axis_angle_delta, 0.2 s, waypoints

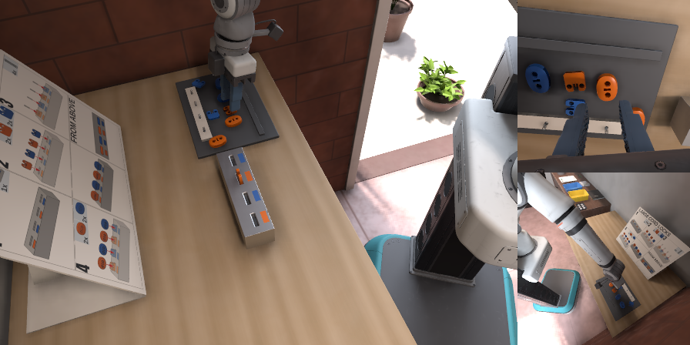R -91 -580 73, 11 -11 -99, 72 69 0, 31. Base. Camera 542 -318 664, -60 -20 -78, -26 97 -5

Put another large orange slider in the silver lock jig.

position: -1.9 -1.6 -2.2; rotation: 0.72 0.69 -0.06 9.0
base: 0.0 0.0 0.0
